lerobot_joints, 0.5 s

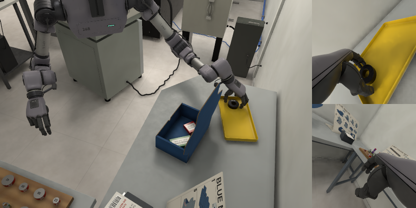R joints -13 21 135 9 -64 16, 448 -319 883, 33 2 -94, 94 1 33, 54, tips 15 12 124, 24 81 125, 5 81 125, -11 40 66, -27 37 59. L joints 13 36 88 7 -76 43, 507 583 819, -4 6 -100, -70 -71 -2, 66, tips 15 -6 125, 24 -88 126, 5 -87 125, -11 -40 66, -27 -38 60. Torso joints 390. Base. Camera 1211 -84 1695, -67 23 -71, 31 95 1
{"right_j1.pos": -12.6, "right_j2.pos": 21.3, "right_j3.pos": 134.6, "right_j4.pos": 9.4, "right_j5.pos": -64.1, "right_j6.pos": 16.1, "right_grip.pos": 56, "right_thumb_x.pos": 14.9, "right_thumb_y.pos": 12.0, "right_thumb_z.pos": 124.2, "right_index_x.pos": 23.6, "right_index_y.pos": 80.9, "right_index_z.pos": 125.0, "right_middle_x.pos": 5.0, "right_middle_y.pos": 81.1, "right_middle_z.pos": 125.1, "right_ring_x.pos": -11.3, "right_ring_y.pos": 39.9, "right_ring_z.pos": 66.0, "right_little_x.pos": -27.0, "right_little_y.pos": 37.4, "right_little_z.pos": 59.2, "left_j1.pos": 12.8, "left_j2.pos": 36.5, "left_j3.pos": 87.6, "left_j4.pos": 7.3, "left_j5.pos": -75.6, "left_j6.pos": 43.4, "left_grip.pos": 69, "left_thumb_x.pos": 15.3, "left_thumb_y.pos": -6.4, "left_thumb_z.pos": 124.6, "left_index_x.pos": 24.2, "left_index_y.pos": -87.7, "left_index_z.pos": 125.6, "left_middle_x.pos": 5.0, "left_middle_y.pos": -87.5, "left_middle_z.pos": 125.5, "left_ring_x.pos": -11.3, "left_ring_y.pos": -40.0, "left_ring_z.pos": 65.9, "left_little_x.pos": -27.0, "left_little_y.pos": -37.6, "left_little_z.pos": 59.5, "t1.pos": 390.4, "forward.pos": 0.0, "left.pos": 0.0, "turn_left.pos": 0.0}

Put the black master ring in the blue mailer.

{"right_j1.pos": -12.6, "right_j2.pos": 21.4, "right_j3.pos": 134.6, "right_j4.pos": 9.4, "right_j5.pos": -64.1, "right_j6.pos": 16.1, "right_grip.pos": 56, "right_thumb_x.pos": 14.9, "right_thumb_y.pos": 12.3, "right_thumb_z.pos": 124.2, "right_index_x.pos": 23.6, "right_index_y.pos": 81.0, "right_index_z.pos": 125.0, "right_middle_x.pos": 5.0, "right_middle_y.pos": 81.2, "right_middle_z.pos": 125.0, "right_ring_x.pos": -11.2, "right_ring_y.pos": 39.5, "right_ring_z.pos": 66.2, "right_little_x.pos": -27.0, "right_little_y.pos": 37.4, "right_little_z.pos": 59.1, "left_j1.pos": 12.7, "left_j2.pos": 36.5, "left_j3.pos": 87.7, "left_j4.pos": 7.4, "left_j5.pos": -75.7, "left_j6.pos": 43.5, "left_grip.pos": 51, "left_thumb_x.pos": 15.3, "left_thumb_y.pos": -15.5, "left_thumb_z.pos": 124.6, "left_index_x.pos": 23.7, "left_index_y.pos": -80.4, "left_index_z.pos": 125.1, "left_middle_x.pos": 5.0, "left_middle_y.pos": -77.5, "left_middle_z.pos": 125.6, "left_ring_x.pos": -11.4, "left_ring_y.pos": -40.0, "left_ring_z.pos": 66.0, "left_little_x.pos": -27.0, "left_little_y.pos": -37.6, "left_little_z.pos": 59.6, "t1.pos": 390.5, "forward.pos": 0.1, "left.pos": 0.0, "turn_left.pos": 0.0}
